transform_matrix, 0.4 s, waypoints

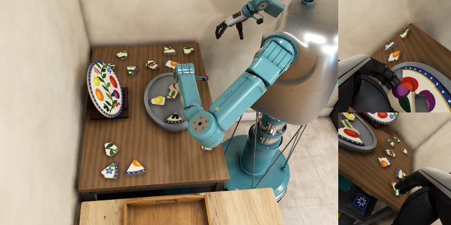R 366 -165 153, 0 0 -100, 85 52 0, 96, tips 15 -12 123, 21 106 124, 4 106 125. L 396 220 110, 0 -5 -100, -73 68 -3, 57, tips 15 -6 125, 24 -78 125, 6 -79 125. Base. Camera -90 1035 1107, 35 -52 -78, -82 -57 2
right matrix: -0.522 0.853 0.000 0.366 0.853 0.522 0.001 -0.165 0.001 0.001 -1.000 0.153; gripper: 0.096; thumb: 0.015 -0.012 0.123; index: 0.021 0.106 0.124; middle: 0.004 0.106 0.125
left matrix: -0.684 -0.730 -0.005 0.396 -0.729 0.683 -0.047 0.220 0.038 -0.029 -0.999 0.110; gripper: 0.057; thumb: 0.015 -0.006 0.125; index: 0.024 -0.078 0.125; middle: 0.006 -0.079 0.125
base: 0.000 0.000 0.000

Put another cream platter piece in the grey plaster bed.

right matrix: -0.520 0.854 0.000 0.366 0.854 0.520 -0.001 -0.165 0.000 0.000 -1.000 0.153
left matrix: -0.865 -0.502 -0.003 0.396 -0.500 0.863 -0.073 0.219 0.040 -0.062 -0.997 0.090; gripper: 0.042; thumb: 0.016 -0.017 0.125; index: 0.023 -0.073 0.125; middle: 0.006 -0.075 0.125
